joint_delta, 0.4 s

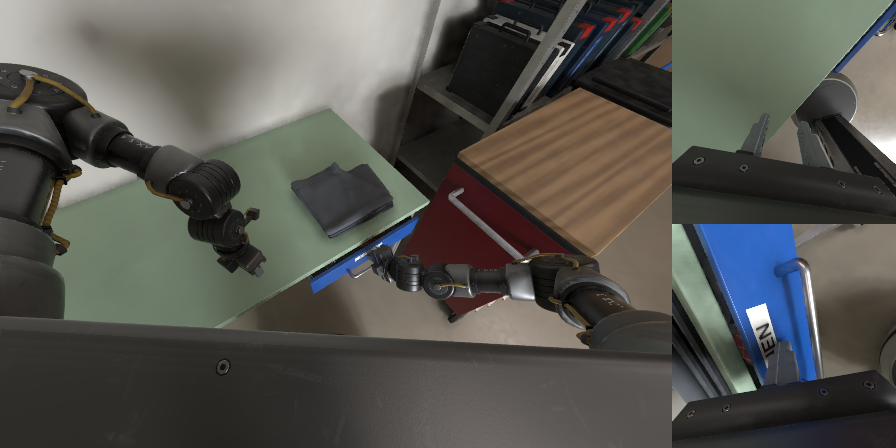R joints 42 32 -106 93 13 -37 -25, 472 -102 739, 57 41 -71, -58 -41 -70, 0. L joints 92 32 -122 137 -67 -21 -19, 336 234 933, 0 0 -100, -49 -87 0, 40. Torso joints 831. Base. Head 3 58. Camera 118 4 1512, 53 3 -85, 5 -100 0

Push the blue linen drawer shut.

R502493504490495503504500 L500501500498501501497500 B500500500 E499500
